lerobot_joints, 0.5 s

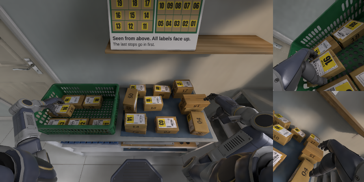R joints 47 14 7 124 39 -100 -34, 384 -386 280, 25 0 -97, 97 0 25, 89, tips 15 -5 125, 21 99 126, 4 99 125, -12 100 121, -28 98 105. L joints 69 41 -36 59 47 -65 -44, 485 558 102, 0 1 -100, -100 -1 0, 79, tips 16 0 124, 21 -94 125, 4 -95 125, -13 -95 121, -28 -89 109. Torso joints 652. Base. Head 0 50. Camera 110 1 749, 64 0 -77, 0 -100 0
{"right_j1.pos": 46.9, "right_j2.pos": 13.9, "right_j3.pos": 7.5, "right_j4.pos": 124.3, "right_j5.pos": 38.6, "right_j6.pos": -99.9, "right_j7.pos": -34.4, "right_grip.pos": 93, "right_thumb_x.pos": 14.9, "right_thumb_y.pos": -5.5, "right_thumb_z.pos": 124.6, "right_index_x.pos": 20.8, "right_index_y.pos": 99.1, "right_index_z.pos": 125.6, "right_middle_x.pos": 4.0, "right_middle_y.pos": 98.9, "right_middle_z.pos": 125.2, "right_ring_x.pos": -12.1, "right_ring_y.pos": 99.8, "right_ring_z.pos": 121.4, "right_little_x.pos": -28.0, "right_little_y.pos": 98.4, "right_little_z.pos": 105.5, "left_j1.pos": 69.3, "left_j2.pos": 40.8, "left_j3.pos": -35.9, "left_j4.pos": 58.9, "left_j5.pos": 46.5, "left_j6.pos": -64.7, "left_j7.pos": -43.6, "left_grip.pos": 83, "left_thumb_x.pos": 15.6, "left_thumb_y.pos": 0.3, "left_thumb_z.pos": 124.4, "left_index_x.pos": 20.7, "left_index_y.pos": -93.8, "left_index_z.pos": 125.2, "left_middle_x.pos": 4.0, "left_middle_y.pos": -94.5, "left_middle_z.pos": 125.2, "left_ring_x.pos": -12.6, "left_ring_y.pos": -94.6, "left_ring_z.pos": 121.4, "left_little_x.pos": -27.7, "left_little_y.pos": -88.8, "left_little_z.pos": 109.3, "t1.pos": 651.6, "forward.pos": 0.0, "left.pos": 0.0, "turn_left.pos": 0.0, "pan.pos": 0.0, "tilt.pos": 49.9}

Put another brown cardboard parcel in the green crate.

{"right_j1.pos": 46.9, "right_j2.pos": 13.8, "right_j3.pos": 7.4, "right_j4.pos": 124.4, "right_j5.pos": 38.5, "right_j6.pos": -99.8, "right_j7.pos": -34.4, "right_grip.pos": 93, "right_thumb_x.pos": 15.1, "right_thumb_y.pos": -5.5, "right_thumb_z.pos": 124.6, "right_index_x.pos": 20.8, "right_index_y.pos": 99.2, "right_index_z.pos": 125.6, "right_middle_x.pos": 4.0, "right_middle_y.pos": 99.1, "right_middle_z.pos": 125.2, "right_ring_x.pos": -12.0, "right_ring_y.pos": 100.0, "right_ring_z.pos": 121.4, "right_little_x.pos": -28.1, "right_little_y.pos": 99.4, "right_little_z.pos": 105.3, "left_j1.pos": 68.3, "left_j2.pos": 39.5, "left_j3.pos": -35.5, "left_j4.pos": 54.6, "left_j5.pos": 47.0, "left_j6.pos": -60.4, "left_j7.pos": -46.8, "left_grip.pos": 67, "left_thumb_x.pos": 13.6, "left_thumb_y.pos": -26.7, "left_thumb_z.pos": 123.4, "left_index_x.pos": 21.0, "left_index_y.pos": -79.1, "left_index_z.pos": 126.5, "left_middle_x.pos": 4.9, "left_middle_y.pos": -85.6, "left_middle_z.pos": 124.4, "left_ring_x.pos": -11.6, "left_ring_y.pos": -88.6, "left_ring_z.pos": 122.4, "left_little_x.pos": -28.0, "left_little_y.pos": -90.2, "left_little_z.pos": 108.8, "t1.pos": 651.7, "forward.pos": 0.0, "left.pos": 0.0, "turn_left.pos": 0.0, "pan.pos": 0.0, "tilt.pos": 49.9}
